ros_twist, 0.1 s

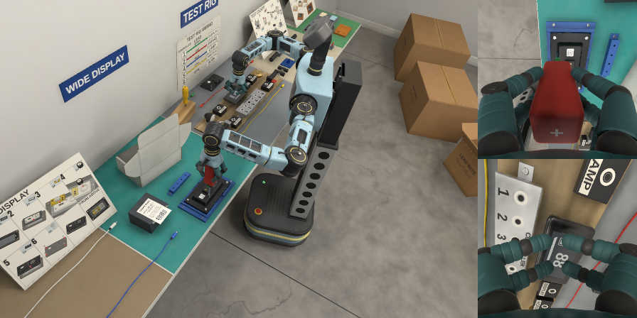R 412 -157 102, 1 0 -100, 100 0 1, 9, tips 19 -13 109, 19 12 109, -19 13 109, -19 -12 109. L 379 545 236, -1 -2 -100, 95 -31 0, 31, tips 19 24 130, 19 -24 131, -19 -26 131, -19 25 131. Base. Camera 214 1400 1299, 5 -67 -74, -97 -20 11

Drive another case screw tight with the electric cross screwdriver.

right_twist: {linear: {x: 0.000, y: 0.000, z: 0.000}, angular: {x: 0.00, y: 0.00, z: 0.00}}
right_gripper: {position: 0.009}
right_thumb: {thumb_x: 0.000, thumb_y: 0.000, thumb_z: 0.000}
right_index: {index_x: 0.000, index_y: 0.000, index_z: 0.000}
right_middle: {middle_x: 0.000, middle_y: 0.000, middle_z: 0.000}
right_ring: {ring_x: 0.000, ring_y: 0.000, ring_z: 0.000}
left_twist: {linear: {x: 0.018, y: 0.040, z: -0.017}, angular: {x: 0.00, y: 0.00, z: 0.00}}
left_gripper: {position: 0.017}
left_thumb: {thumb_x: 0.000, thumb_y: 0.000, thumb_z: 0.000}
left_index: {index_x: 0.000, index_y: 0.000, index_z: 0.000}
left_middle: {middle_x: 0.000, middle_y: 0.000, middle_z: 0.000}
left_ring: {ring_x: 0.000, ring_y: 0.000, ring_z: 0.000}
cmd_vel: {linear: {x: 0.000, y: 0.000}, angular: {z: 0.00}}
